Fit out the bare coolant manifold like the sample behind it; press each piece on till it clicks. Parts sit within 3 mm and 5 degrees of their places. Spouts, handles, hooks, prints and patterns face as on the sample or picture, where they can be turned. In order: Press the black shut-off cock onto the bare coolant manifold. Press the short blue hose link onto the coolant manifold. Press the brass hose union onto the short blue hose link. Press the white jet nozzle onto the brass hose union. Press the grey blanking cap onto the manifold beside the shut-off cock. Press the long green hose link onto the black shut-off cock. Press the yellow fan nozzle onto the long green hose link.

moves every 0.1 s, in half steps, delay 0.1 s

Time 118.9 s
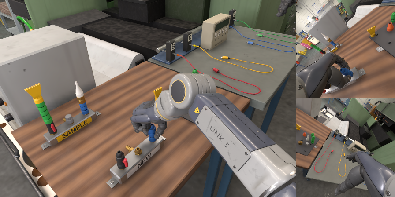C537 R616553421500600500444500583096t515488623i521606624m504606625r487607622l472604602e616548344 L495608351497600503577504437013t515470624i524442625m507442624r490458556l478458551e543570260

L503522498
L503508498
L502498499
L503492498
L503490498
hold
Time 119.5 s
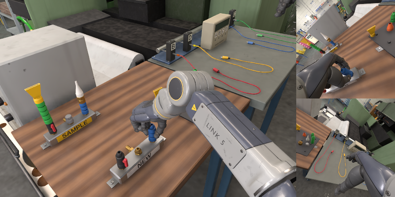C537 R615553421501600500444500583096t515488623i521606624m504606625r487607622l472604602e616548344 L495607351499600502578502437013t515470624i524442625m507441625r490458556l478458551e542569260

hold
L504494500t501487497i499506498m499506498
L503496501t500501500i500501500m500501500
Lt500502500i500499500m500499500
Lt500502500i500497500m500497500
L503490498t500503499i500496499m500496499
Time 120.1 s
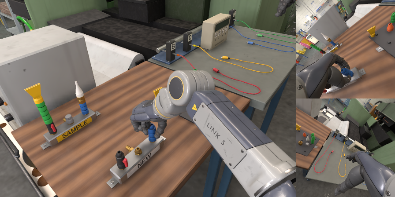C537 R616553421501600500444500583096t515488623i521606624m504606625r487607622l472604602e616548344 L495607351499600502578502437017t515472624i525440626m507440626r490458556l478458551e542569260

L504480500t500507500i500490500m500490500r500501502l500501501
L510466508t500511500i499486500m500487500r501503503l500501503e485480507
L519458519t500507500m500489500r500501506e481476515
L537460538t500503500r500501504l501502506e477480531
L552470559r500500503l500500503e475486550
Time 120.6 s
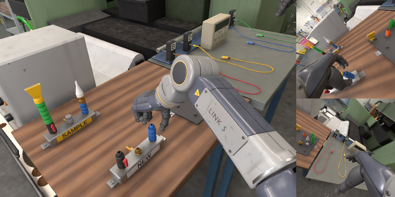C537 R616553421501600500444500583096t515488623i521606624m504606625r487607622l472604602e616548344 L498599354499600502578502437041t515482624i524426625m507426625r490460560l478459554e540566261

L563482576r500500502l500500503e475490564
L569492582497500499500r500500502l500500502e477492575
L572500582r500500502e482496583
L572504582r500500502e488498584
L572510582r500500502l501500501e494498587
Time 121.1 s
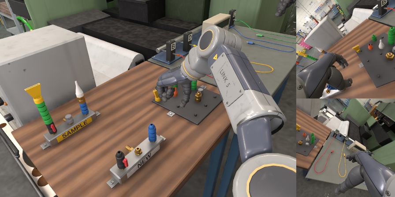C537 R616553421501600500444500583096t515488623i521606624m504606625r487607622l472604602e616548344 L515597375499600501578501437042t515481624i524425625m507425625r490460564l478461558e534563278

L571514581e500500585
L571518581499500498500e507502588
L567520578e514502588
L558520568e517502575
L549522554e517504560
